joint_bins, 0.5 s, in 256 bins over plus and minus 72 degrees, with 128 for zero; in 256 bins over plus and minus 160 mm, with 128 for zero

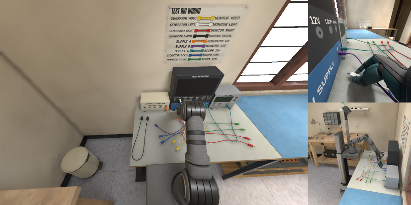R joints 5 55 -5 91 97 -46 14, 568 -225 23, 62 -32 -72, -46 -89 0, 3, tips 13 28 105, 14 50 106, 5 37 63. Torso joints 563. Base. Head -3 45. Camera 22 154 718, 71 -4 -71, -5 -100 0

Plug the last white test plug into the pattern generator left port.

124 109 115 163 49 137 197 0 129 143 122 131 114 121 128 128 124 128 128 128 128 128 128
